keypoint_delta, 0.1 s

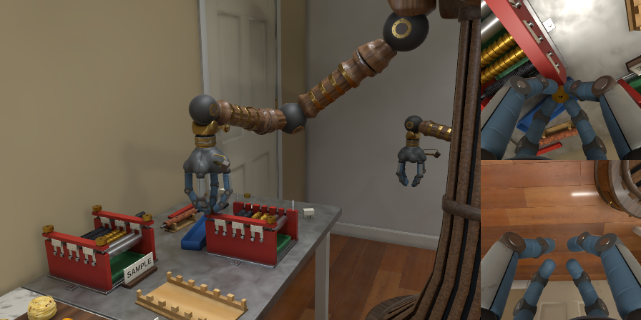R 801 584 1880, 1 100 1, -96 1 -27, 31, tips 0 -25 178, 26 0 179, 0 26 178, -26 0 179. L -104 401 1115, 0 100 0, -24 0 -97, 20, tips 0 19 178, 20 0 178, 1 -20 179, -20 0 178. Base. Camera 1309, -1 23 97, 100 3 0

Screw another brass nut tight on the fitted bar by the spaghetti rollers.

R500500500t500500500i500500500m500500500r500500500 L500497500504499495496499505t500501500i501500500m500499500r499500500 B500500500
